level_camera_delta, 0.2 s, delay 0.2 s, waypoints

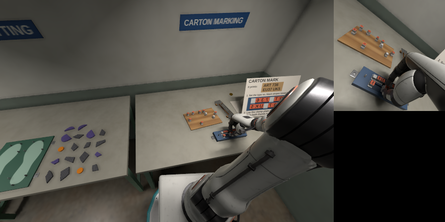R 430 668 424, 2 100 -1, -10 1 99, 1, tips 22 49 176, 24 79 178, 9 64 89, -15 61 79, -31 59 72. Base. Camera 729, 0 74 67, 100 0 0

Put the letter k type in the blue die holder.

R510499502500500500499t501508498i501492497m500500500r500500500l501500500 B500500500
